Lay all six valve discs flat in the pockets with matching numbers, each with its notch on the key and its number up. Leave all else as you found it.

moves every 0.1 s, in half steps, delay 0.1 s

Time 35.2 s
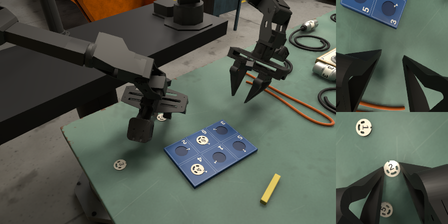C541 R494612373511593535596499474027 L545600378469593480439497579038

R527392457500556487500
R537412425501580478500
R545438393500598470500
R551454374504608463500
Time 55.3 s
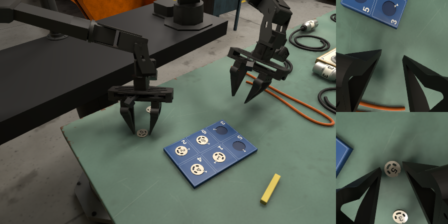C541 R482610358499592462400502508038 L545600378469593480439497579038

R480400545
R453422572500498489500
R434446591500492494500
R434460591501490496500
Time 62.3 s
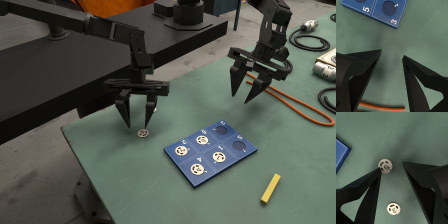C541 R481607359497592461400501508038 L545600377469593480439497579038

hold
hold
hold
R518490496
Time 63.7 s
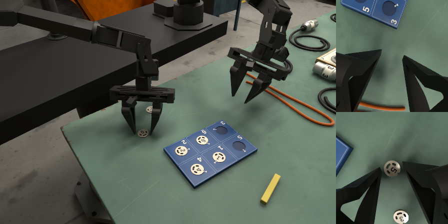C541 R483610358497592461400500508038 L545600377469593480439497579038

R512486498
R512486498501500496493
hold
hold
hold
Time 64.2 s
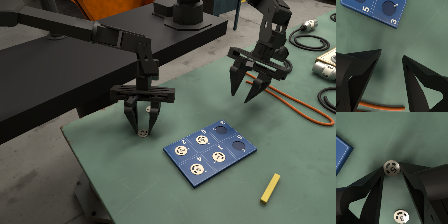C541 R484610358497592461400500508027 L545600377469593480439497579038

hold
R509486497501500496511
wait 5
R509446497501504491500
R503412497502506489500
R484392491502508487500
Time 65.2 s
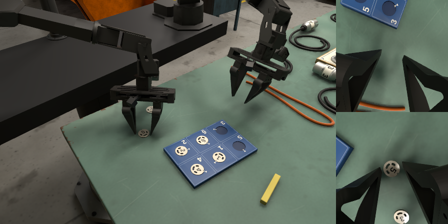C541 R483610358497592461400500508038 L545600377469593480439497579038

R461388484502506487500
R426416475501502491500
R397446466500498494500
R379466462501496496500
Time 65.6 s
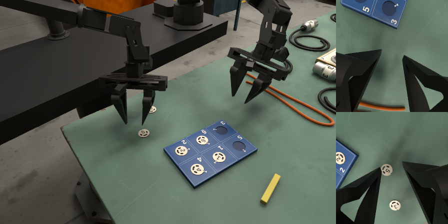C541 R477600357498592462401502510038 L545600377469593480439497579038

R374474461
R387478468500498494500
R409480475
R443480484500500494500
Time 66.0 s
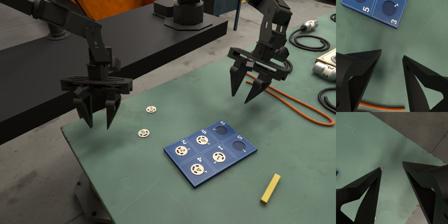C541 R457599352497592462400500508038 L545600378469593480439497579038

hold
hold
hold
R528484501501500496500
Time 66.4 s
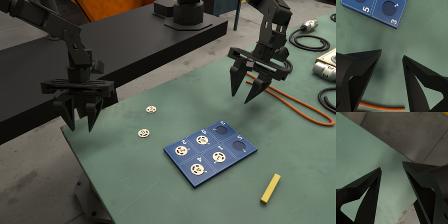C541 R450600351497592462400500507038 L545600377469593480439497579038

R556492510
R594498520
R620504528
R637506535501500496500
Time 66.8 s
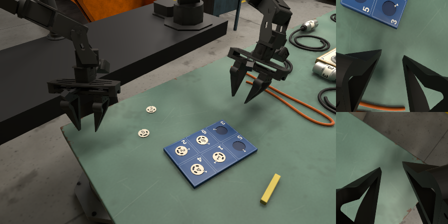C541 R455600351497592462400500508038 L545600377469593480439497579038

R640508536500502494500
R626512532
R602512526
R572510519
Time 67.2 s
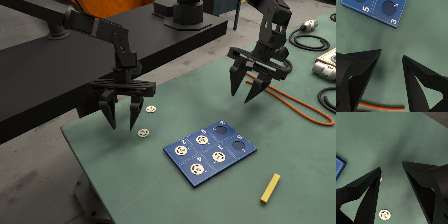C541 R474604355497592461400501509038 L545600377469593480439497579038

R548504515
hold
hold
hold
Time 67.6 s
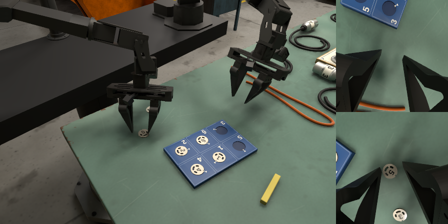C541 R482608357497592461400501510038 L545600377469593480439497579038

hold
R517490511
R519496512
R519496512
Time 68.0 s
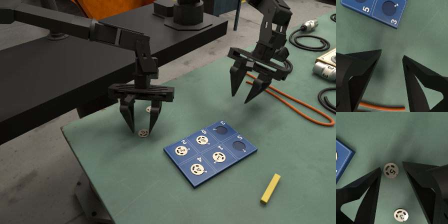C541 R483609357497592461400501510038 L545600377469593480439497579038

hold
R514484510
hold
hold
R513484508502498495486
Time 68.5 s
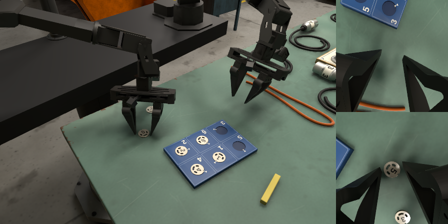C541 R483610357497592461400500510038 L545600377469593480439497579038

hold
R513484506
R512484504501498496493
hold
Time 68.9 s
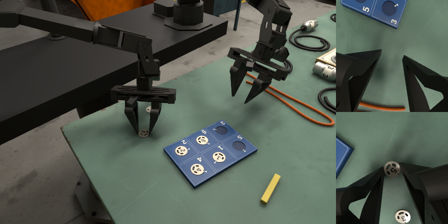C541 R484610358497592462400501510027 L545600377469593480439497579038

hold
R510484505501498496504
hold
hold
R510484505501498496511
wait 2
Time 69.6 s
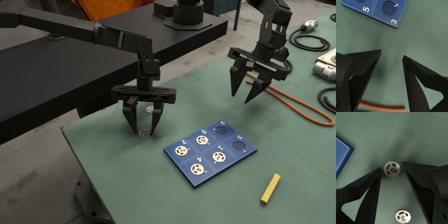C541 R484610358497592462400501510038 L545600377469593480439497579038

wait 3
R507452502502502493500
R500422500501504491500
R483404493500504489500
R463400485
R433420477
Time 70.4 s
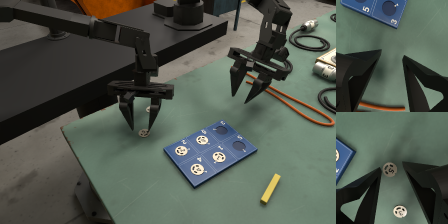C541 R481605357496592462401500511038 L545600377469593480439497579038

R407448469501498491500
R403464466500498494500
R419472469
R450474477500500494500
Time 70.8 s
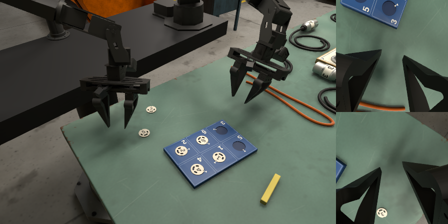C541 R467601354497592462400501509038 L545600378469593480439497579038

hold
hold
hold
R528480501500500494500
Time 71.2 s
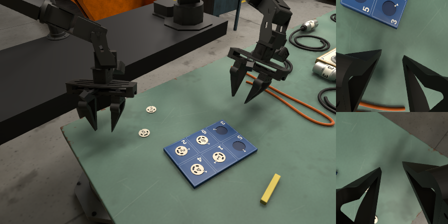C541 R462602353497592462400500509038 L545600377469593480439497579038

R553490511501498496500
R588498522
R610510529501500496500
R611512533
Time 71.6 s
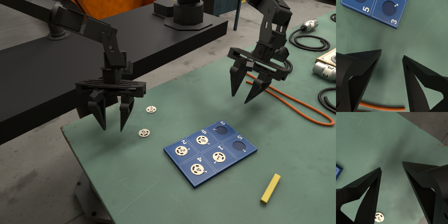C541 R469603353497592462400500509038 L545600377469593480439497579038

R598510531
R570504524
R544498516
hold
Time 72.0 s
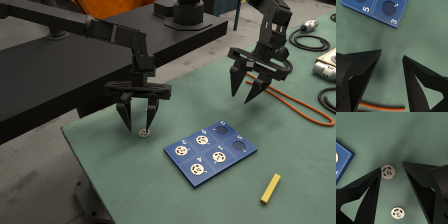C541 R482607357497592462400501510038 L545600377469593480439497579038

R518486509
hold
hold
R517490511501496496500
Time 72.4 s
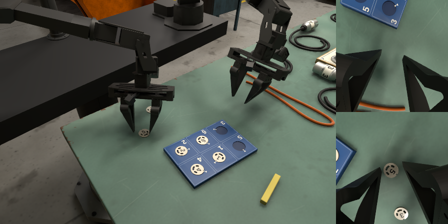C541 R483608357497592462400501510038 L545600378469593480439497579038

R519498512
R519498512
hold
R514484510
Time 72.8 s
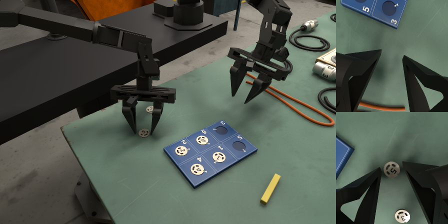C541 R484610358497592461400500509038 L545600377469593480439497579038

hold
hold
R513482508501498496486
R513484506
hold
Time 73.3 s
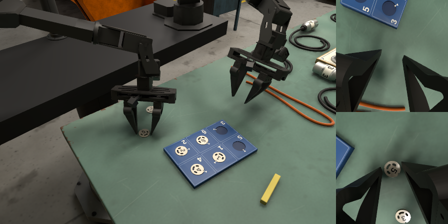C541 R484610358497592461400501509028 L545600378469593480439497579038

R511484507501498496493
hold
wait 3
R511484507501498496511
hold
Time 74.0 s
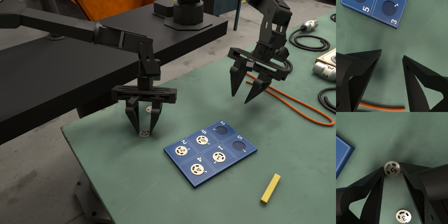C541 R484610358497592461400500509027 L545600378469593480439497579038

hold
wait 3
R508452504501502491500
R501424502501504491500
R483408495500506489500
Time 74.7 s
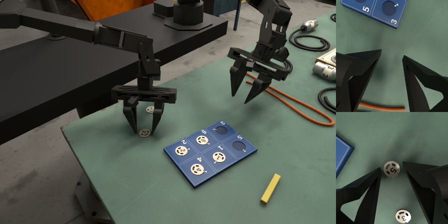C541 R484610358496592461400500509038 L545600378469593480439497579038

R464400487
R432422475500500489500
R407446465501498491500
R404464462502496493500
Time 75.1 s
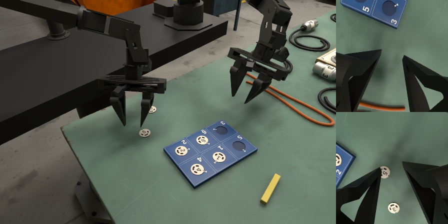C541 R476602357497592461401501510038 L545600378469593480439497579038

R419470467
R448472478500500494500
hold
hold
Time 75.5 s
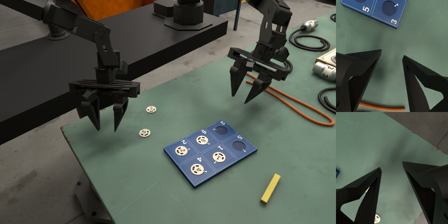C541 R463602352497592462400500509038 L545600378469593480439497579038

hold
R529480505500496494500
R555488512501492496500
R590498521501490496500
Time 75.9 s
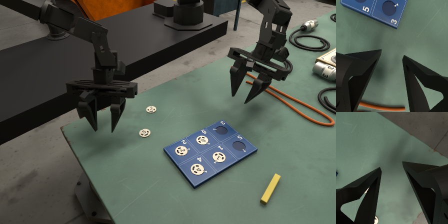C541 R463601352497592462400500508038 L545600378469593480439497579038

R612510529501490496500
R611512531500490494500
R597510530500490494500
R570504524501492496500
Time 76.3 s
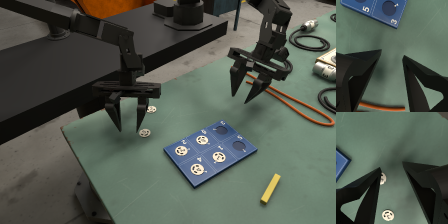C541 R477605355499592461400500504038 L545600377469593480439497579038

R545498520501494496500
hold
hold
hold
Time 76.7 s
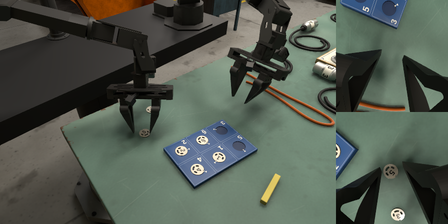C541 R483608357499592461400500502038 L545600378469593480439497579038

hold
R517490511
R520500516
R520500516
hold
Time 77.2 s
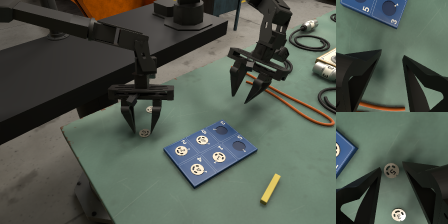C541 R484609357500592461400500501038 L545600378469593480439497579038

hold
hold
hold
R513484508502498493486
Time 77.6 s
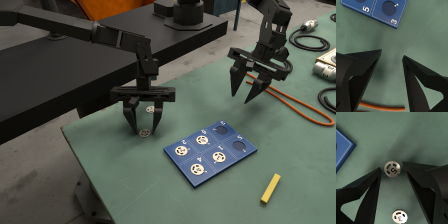C541 R484610358499592461400500501038 L545600378469593480439497579038

hold
hold
R510484505501498496493
hold
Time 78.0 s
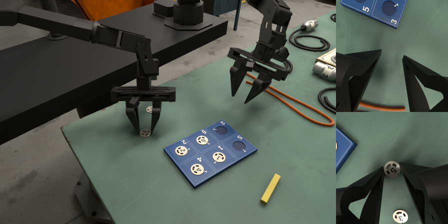C541 R485610358500592461400500501027 L545600378469593480439497579038

hold
hold
hold
R510484505501498496511
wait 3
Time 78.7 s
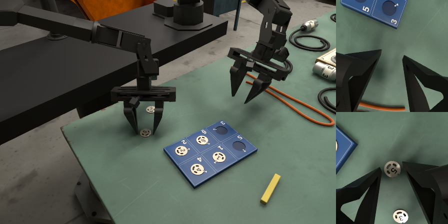C541 R485610358500592461400501501038 L545600378469593480439497579038

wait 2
R510446509501502491500
R509412514502506487500
R493400528
R475400545502506487500
R449428571503500490500
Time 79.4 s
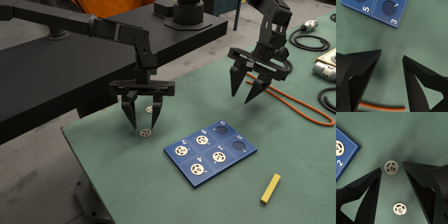C541 R484605359500592461400502504038 L545600378469593480439497579038

R431454592502494495500
R433464593502490495500
R445468579
R467468550
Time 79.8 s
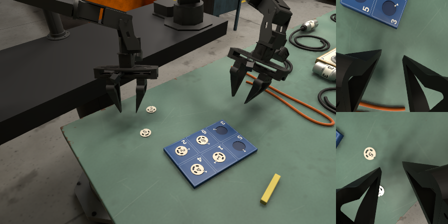C541 R473602371500592462400501502038 L545600378469593480439497579038

hold
hold
R506466504
R510468503
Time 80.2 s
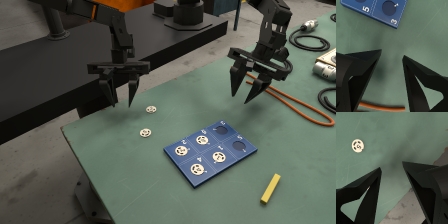C541 R469602375501592461400501501038 L545600378469593480439497579038

R526476489502498493500
R544488468501496496500
R568496440501498496500
R582508412499504496500
R580510406499504496500
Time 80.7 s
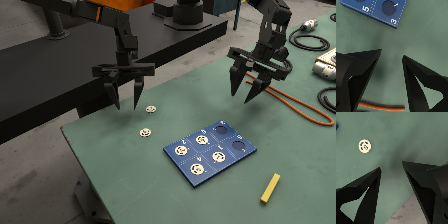C541 R474603371501592462400501498038 L545600378469593480439497579038

R569508419
R552504448
R537498472
hold
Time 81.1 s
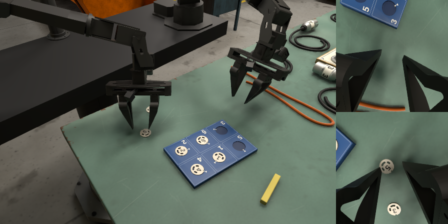C541 R483608359500592461400500500038 L545600378469593480439497579038

hold
hold
hold
R516488492
R522494490
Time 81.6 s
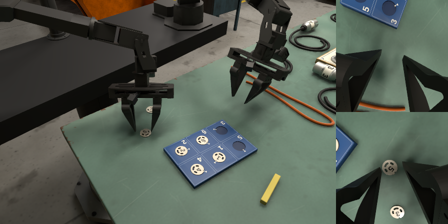C541 R484608359500592461400500500038 L545600378469593480439497579038

R521494488
hold
hold
hold
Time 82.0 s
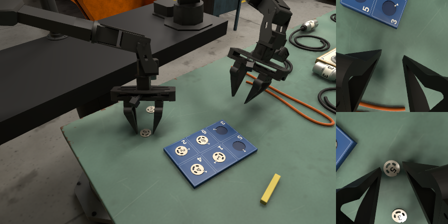C541 R485610358500592461400500500038 L545600378469593480439497579038

hold
R513482493500500494486
R513482495
hold
R511482496501500496493
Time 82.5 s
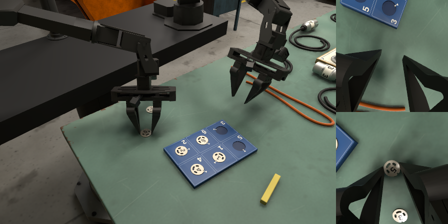C541 R485610358501592461400500499028 L545600378469593480439497579038

hold
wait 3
R511482496501500496511
hold
hold
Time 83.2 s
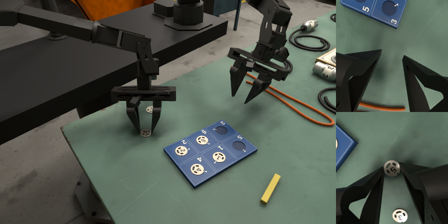C541 R485610358500592461400500499033 L545600378469593480439497579038

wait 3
R516456498501500491500
R517434500502502487500
R511428502500502489500
R506428504
R502442506501500491500
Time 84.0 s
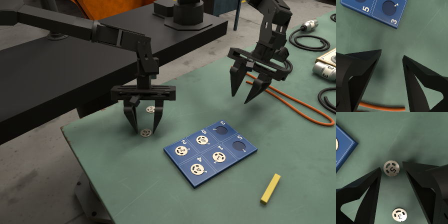C541 R485609358500592461400500500038 L545600378469593480439497579038

R501460508501498491500
R508478506
R516486503502500493500
R518484502500500494500
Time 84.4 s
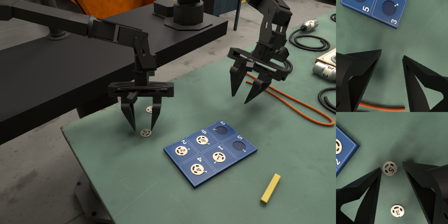C541 R484607358500592461400500499038 L545600378469593480439497579038

hold
hold
hold
R516490497
